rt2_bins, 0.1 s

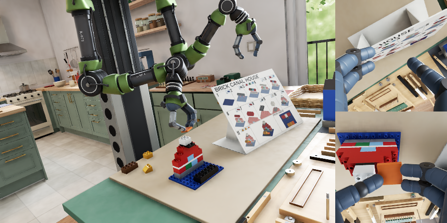R 386 -102 163, 23 8 -97, -5 100 7, 21, tips 0 -19 129, 12 20 130, -12 20 130. L 438 319 376, 0 0 -100, 69 72 0, 46, tips 0 32 146, 12 -30 146, -12 -31 147. Base. Camera 968 -731 467, -71 66 -25, 71 69 -17

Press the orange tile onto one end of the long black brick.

0 144 126 136 126 134 124 242 128 128 128 128 128 128 128 128 128 128 128 128 128 128 128 163 128 128 128 128 128 128 128 128 128 128 128 128
